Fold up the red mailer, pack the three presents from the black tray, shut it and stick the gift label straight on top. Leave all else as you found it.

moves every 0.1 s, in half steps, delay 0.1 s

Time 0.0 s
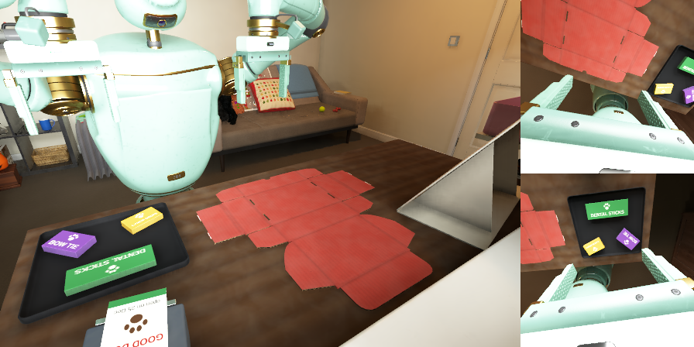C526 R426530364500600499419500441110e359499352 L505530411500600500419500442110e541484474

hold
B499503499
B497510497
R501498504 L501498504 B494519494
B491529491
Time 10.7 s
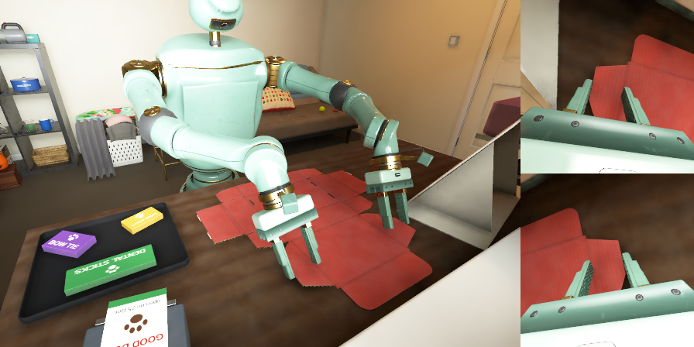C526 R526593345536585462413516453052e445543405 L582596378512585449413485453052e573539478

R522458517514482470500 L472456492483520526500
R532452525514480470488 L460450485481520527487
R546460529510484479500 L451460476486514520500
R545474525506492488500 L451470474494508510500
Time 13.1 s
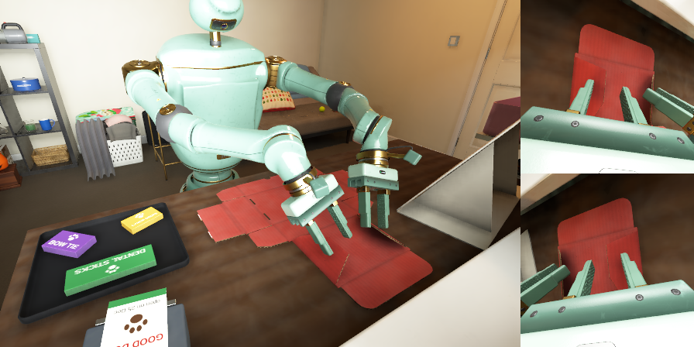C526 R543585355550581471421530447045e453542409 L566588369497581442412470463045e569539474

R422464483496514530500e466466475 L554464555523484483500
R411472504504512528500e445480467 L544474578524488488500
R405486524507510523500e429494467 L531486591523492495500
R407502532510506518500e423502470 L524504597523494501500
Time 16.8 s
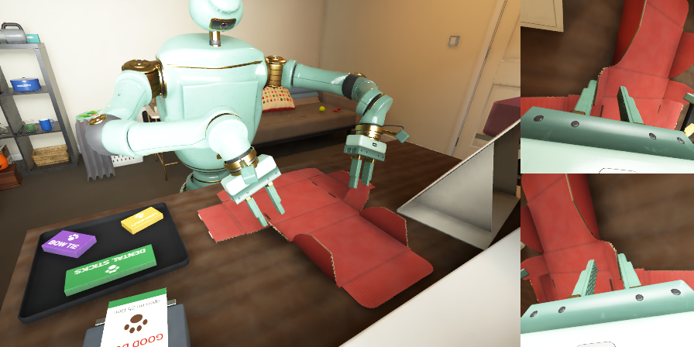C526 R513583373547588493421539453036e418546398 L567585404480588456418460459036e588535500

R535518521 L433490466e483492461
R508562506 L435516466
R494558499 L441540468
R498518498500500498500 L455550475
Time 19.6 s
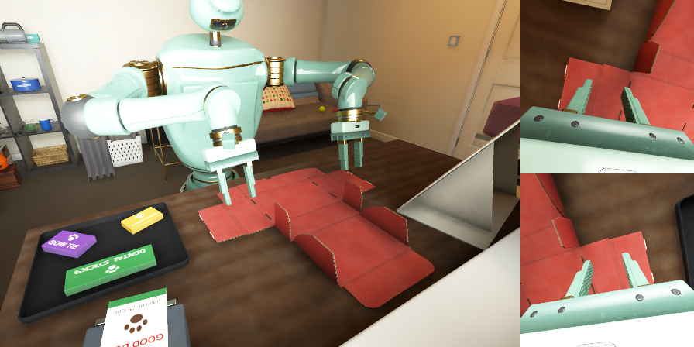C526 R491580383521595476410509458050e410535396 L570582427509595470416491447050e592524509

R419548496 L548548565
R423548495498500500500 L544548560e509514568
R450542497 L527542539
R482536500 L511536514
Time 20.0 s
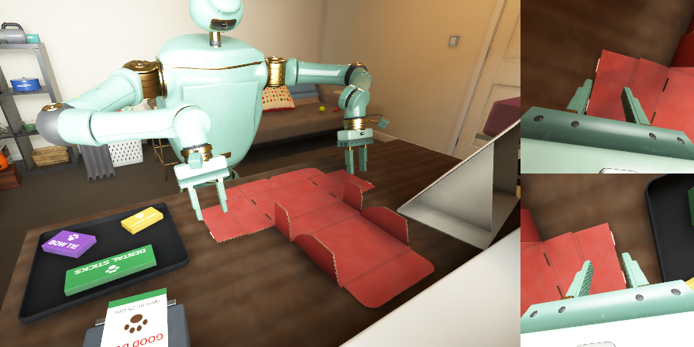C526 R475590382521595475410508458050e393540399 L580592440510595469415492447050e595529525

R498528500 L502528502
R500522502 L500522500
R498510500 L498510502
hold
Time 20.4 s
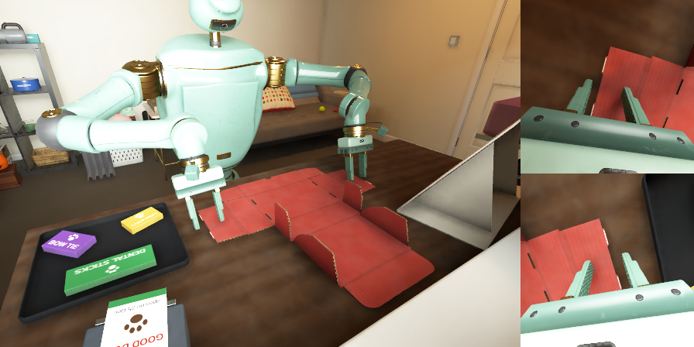C526 R475595382521595475410508457050e391544400 L580597441510595469415492447050e595531526

hold
R513500503 L489502496
R526498506 L482498492500498502500
R528498508 L477498489
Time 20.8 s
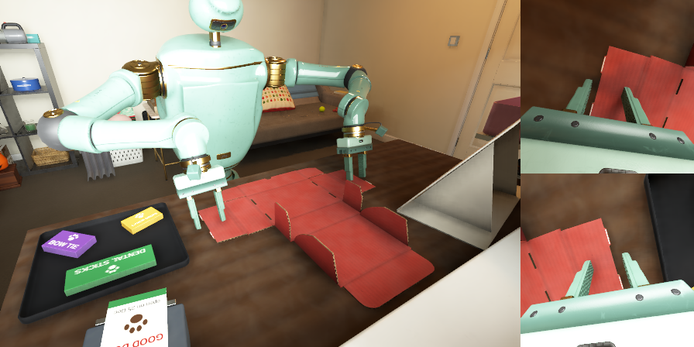C526 R476595382520595475410508458050e392544400 L579597440510595470415492447050e595531525

R521496510 L479496490
R512484508 L486482493
R514466509502498498500 L486466493
R522448515 L477448489
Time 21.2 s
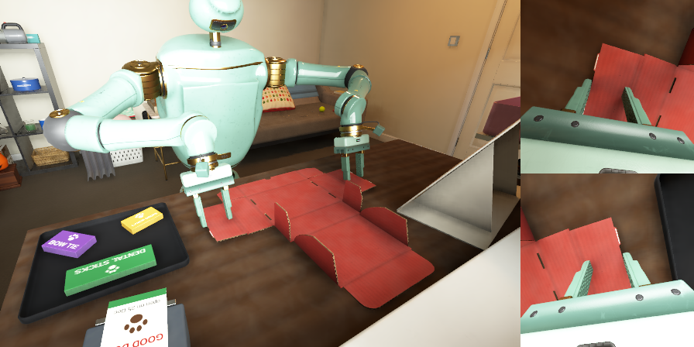C526 R479593383519595474410507458052e396543398 L577595439511595470416493446052e595530523

R527446519 L468446487
R510494508 L487494495
R487546495 L512548508
R473554488505498493500 L526554515495502507500
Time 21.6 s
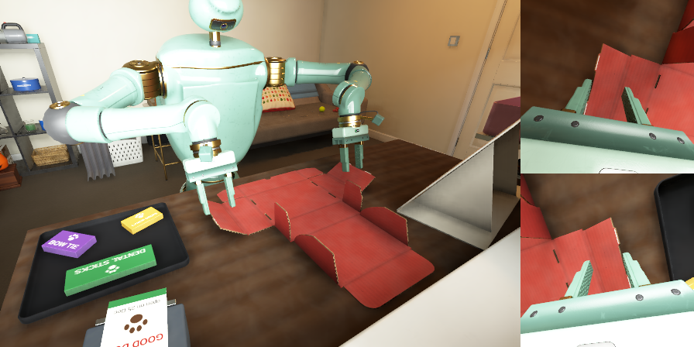C526 R480588384519595474410507457052e398539397 L576590438512595470416494446052e595527521

R475530489505496487500 L524528513492504512500
R494506501505496487500 L503506505491504512500
R518498514506496488500 L480498492492504510500
R524484515509494484500 L475482487489506515500
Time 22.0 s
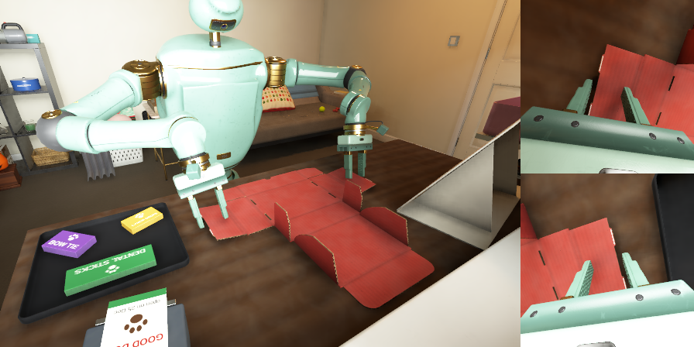C526 R478594383527594478412515455050e391544400 L578596440504594466415485449050e595531528

R519464512511492475495 L479462490485508522495
R525444521515490468500 L469444489480510529500
R537442526517488465500 L457442483480512531500
R549452528511492477500 L451452474486508522500e500490498
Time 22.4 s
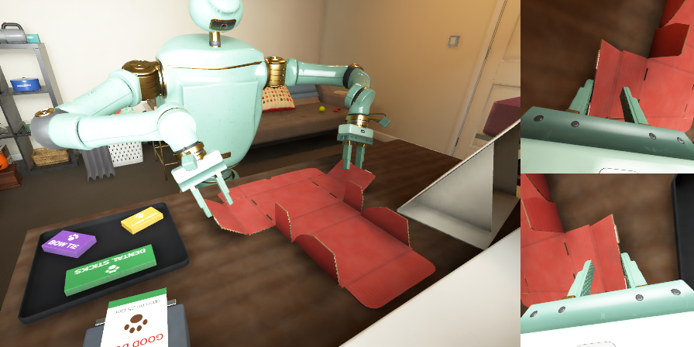C526 R482585385543589487419533452046e387544401 L573587438488589456416467456046e596531532

R559460534506496488500 L441460468492504512500e500486471
R564482537502500498500 L435480466498502502500
R554504531499502504505 L446502471503500495505
R507504503495504513500 L493506495509496488500
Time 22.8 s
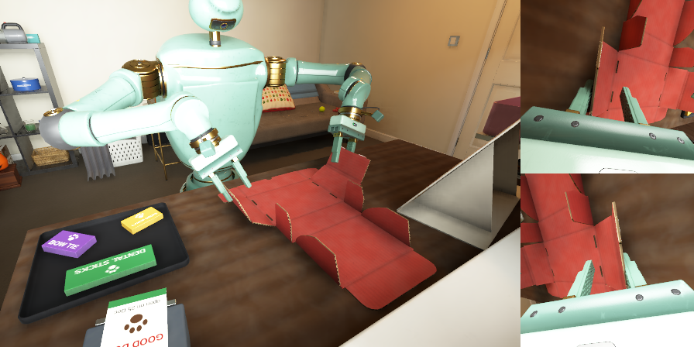C526 R494579392549587491422540452046e393543399 L562581431481586453417460460046e595529527

R458502477490506521500 L542504523512492483500
R435510466487508525500 L564512537515490478500
R437520465488510527500 L561522535517490476500
R448512469489508523500 L553512527515492478500
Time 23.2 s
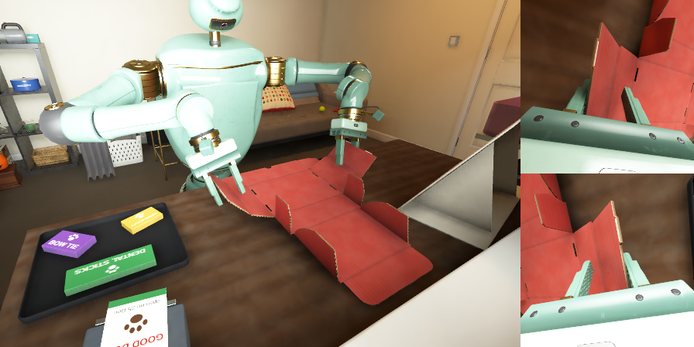C526 R486582388535592483415523453051e395540398 L570583435496592461416476452051e595527525

R457492481492506518500 L539492526512494483500
R461474519500506516500 L504474544512496489500
R464470557506504515500 L470470564516496496500
R463482580509502512500 L451484575515498503500
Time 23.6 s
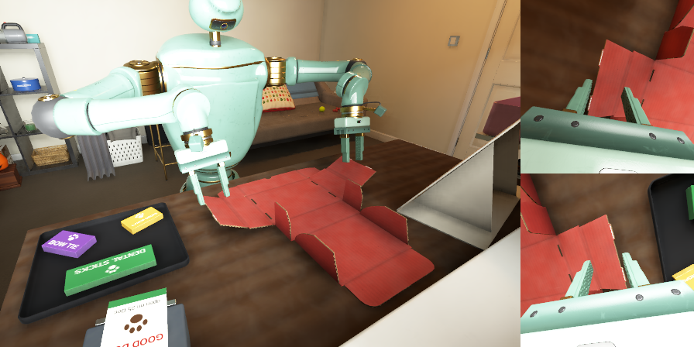C526 R477580387522595479410511457051e393535398 L574581443507595470416490447051e596525527

R464502584512500509500 L447506574514500507500
R483524580514500507500 L441526555514500507500
R508540572516500507500 L435540531514500509500
R534552558516500507500 L435552503514500509500e498506445
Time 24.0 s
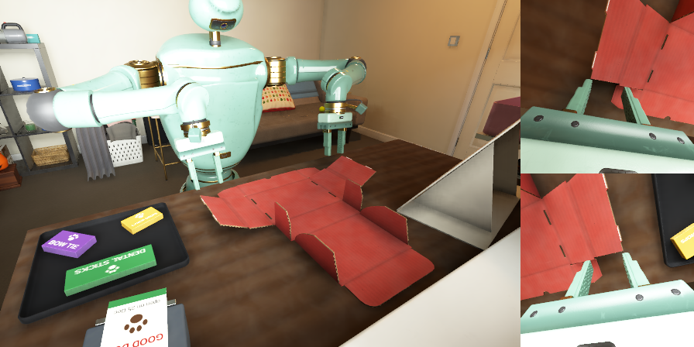C526 R472582404516598486410509458051e392532398 L562583456503598479416491446051e596524532

R547554543513500505500 L441554485512500508500
R532548523 L462546486507500505500
R510538510502500502500 L485538495
R501526504 L498526500
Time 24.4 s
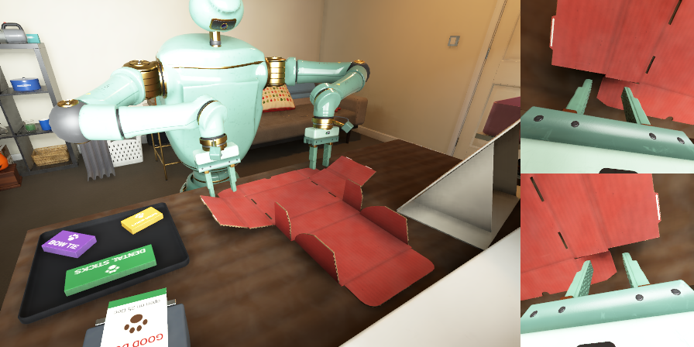C526 R480593412512599494409509459051e402538397 L552594454499599487417492445051e595526520

R500520502 L500520500
R500510500 L500512500
hold
hold
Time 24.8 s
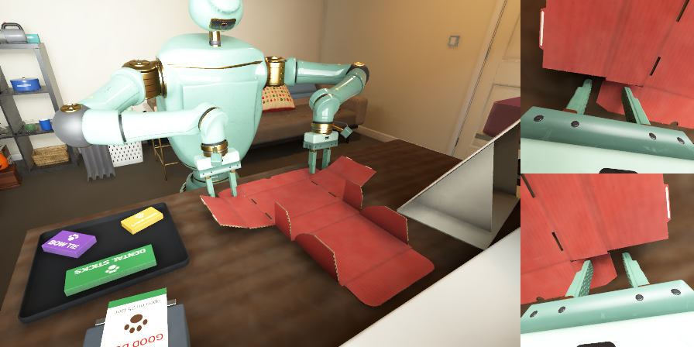C526 R480596412512599494409508459050e403540397 L552597454499599486417492445051e595528520

R510500508 L487500497
R520500516500498500500 L478498493
R522500517 L475498489
R520496514 L479496490
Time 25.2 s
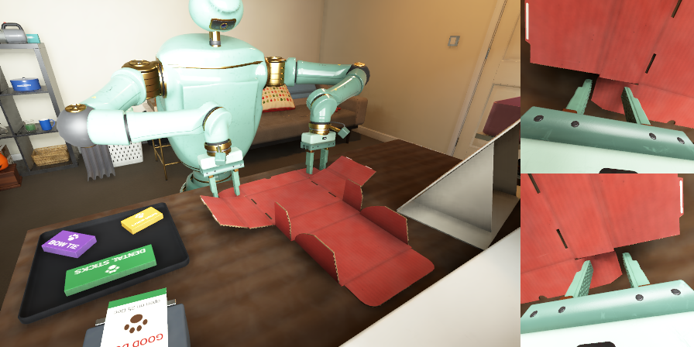C526 R482596414511599494410508458051e405540397 L550597453499599487417492445051e594528517

R514484509 L487482495
R512468508 L487466495498498502500
R517454512 L480454492
R522454514 L477456489
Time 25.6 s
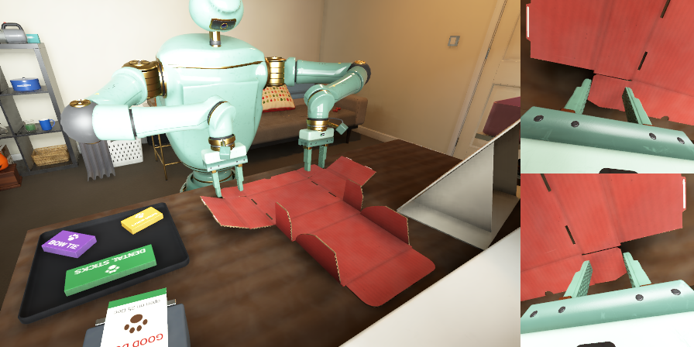C526 R484592415510599493410506458054e409538396 L548593452500599487417493444054e594526515

R510492506503500495506 L489492496499500504506
R491534496 L508534506497500505500
R477544489506500490500 L522544514494500510500
R475532489507500486500e437544512 L524532513493500514500
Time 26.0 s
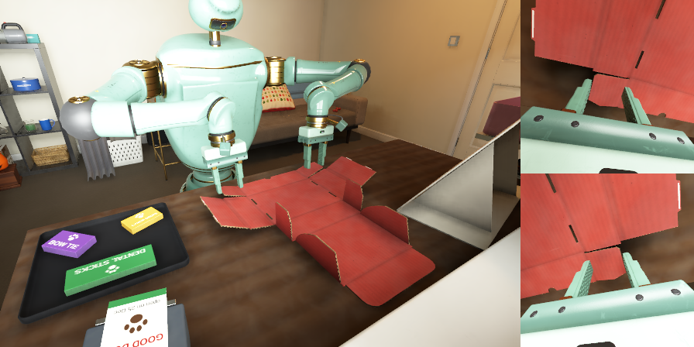C526 R483592414511599494410508458051e409536396 L548593452499599487417492445051e594525515

R494514499505500487500e465532510 L503514503492502510500
R517502512504500489500 L479500490492502510500
R524482513507498484500 L475482487489502517500
R519462512513498475495 L482462492485502524495
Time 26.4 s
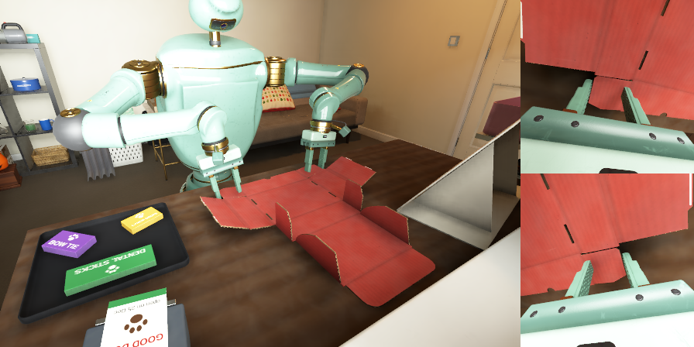C526 R483594415521598498411518458052e402543398 L548595452490598481418482446052e595530521

R522446517515496466500 L473446490480502529500
R534444525517496465487 L461442482478504532487
R547452526511498477500 L453452474485502522500
R554470531506500488500 L441466468492500510500
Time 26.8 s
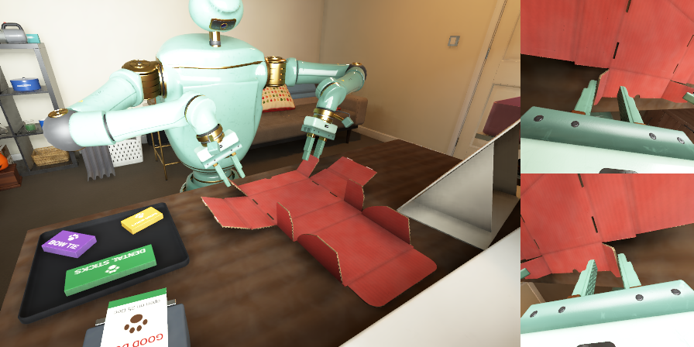C526 R489584418541591508418540458036e395543399 L543585449472591469422459452036e595529528

R535520521 L434490464
R508564506 L434516464
R494554499 L444540470
R496518501500500498500 L455550475e486524448
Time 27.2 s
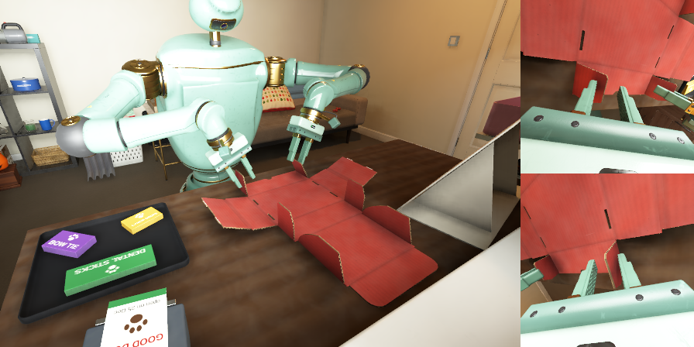C526 R494590421543590510420543459036e401547399 L529585442469590468423457453036e594529516

R507484505 L472550486e488522466
R519468510 L487542495
R538474522 L496524499
R555492533
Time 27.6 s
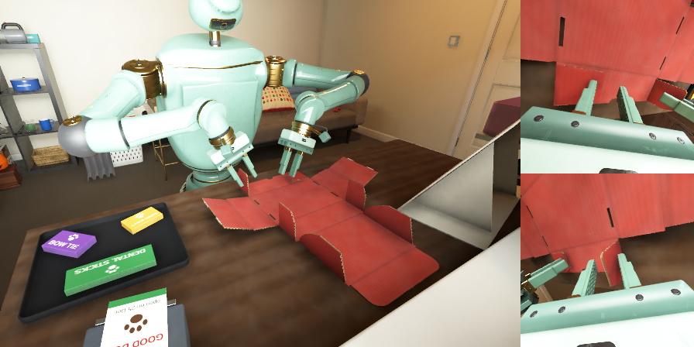C526 R497586423544589509420544459037e402547399 L524593439469589467423456453035e592534508

R554516529
R539532520
R524536513 L498514500
R512532508
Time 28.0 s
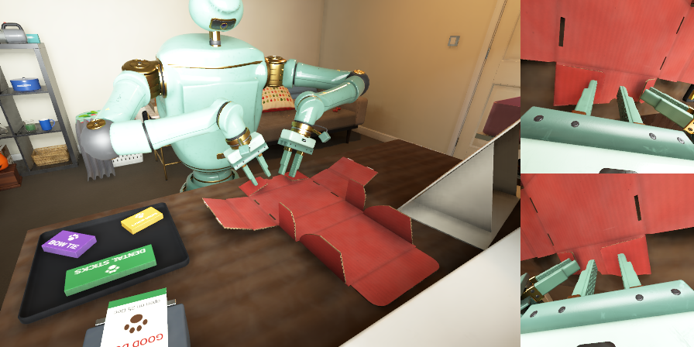C526 R507590428543590509420543459036e414549399 L524593439470589467423457453035e591534508

R503520503 L498516500
R502516502
hold
R500510500500500502505 L500508502502500500505
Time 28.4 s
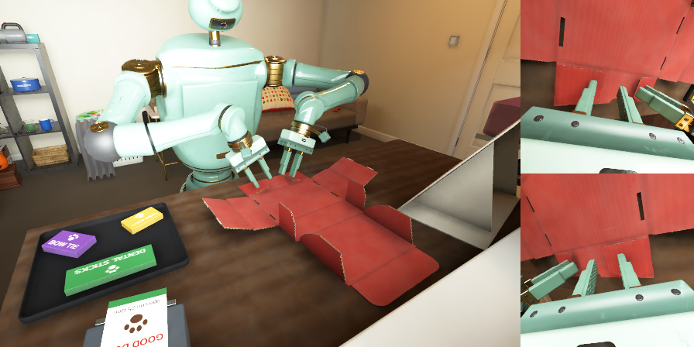C526 R507592429544590509420543459035e415551400 L524593439470589467423457453035e591534508

R490476494498500509500 L510476508507500494500
R474440483493502516507 L526440517511498485510
R448428471489504523500 L552428531513498476500
R430444465484504530500e487420487 L570444537518498471520
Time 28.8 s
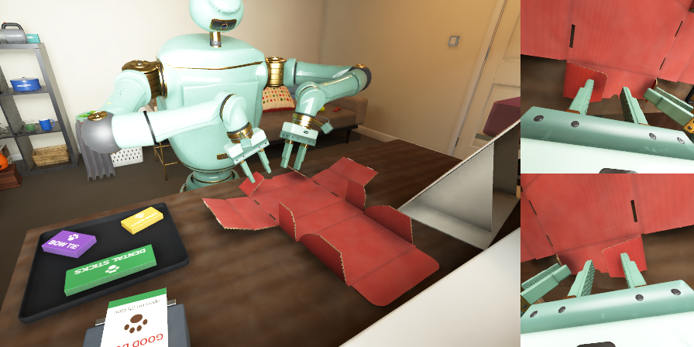C526 R504584426536593506416535458045e417544397 L528585441477593472421465450046e592529507

R445474474479502523500 L566474510513502468500
R468500493472498513500 L555500471506506464512
R478512503469496509500 L554522440502506465500
R481510506467496508500 L559534425500504471500
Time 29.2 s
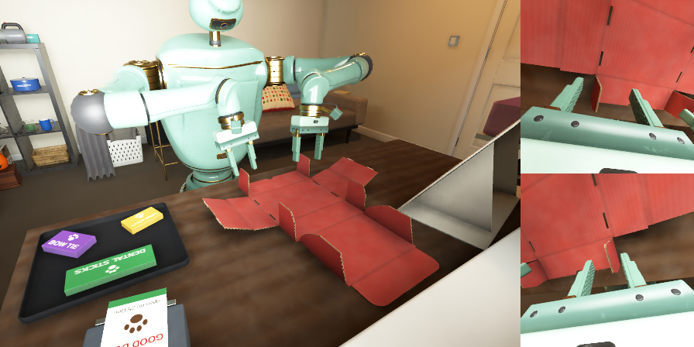C526 R494581422523597489412516454045e416532396 L541582440499598479414488450078e591519506

R483510508467498508500 L561544418497502480500
R485510507471498507500 L556546424496500484500
R491506504482498504500 L536528453
L513508485497500497503
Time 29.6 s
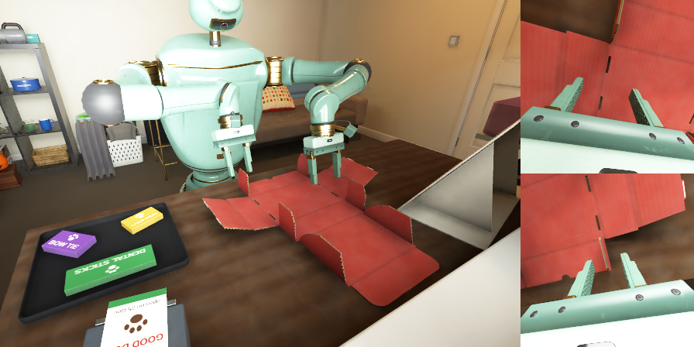C526 R491583424519593468413501451045e423527396 L552591424512597479413500451078e587524495

hold
hold
R498500500 L500500500
hold
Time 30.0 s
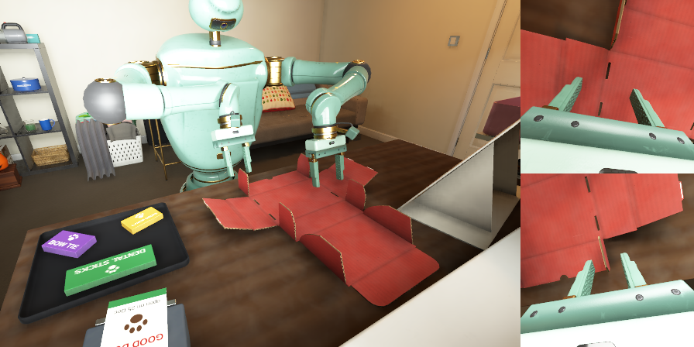C526 R490583424519593468413500451045e423527396 L553591423513597477413500451081e586525495

hold
hold
hold
R506500501498498502485 L504514501500498500500
R510500500498498502464 L509526502500496500500
